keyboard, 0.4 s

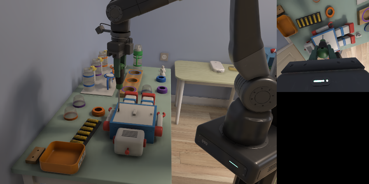R -54 334 830, -1 100 0, 40 0 92, 31. Base. Camera 585, 2 45 89, 100 -4 0

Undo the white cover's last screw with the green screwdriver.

> a1 r10 e2 x10
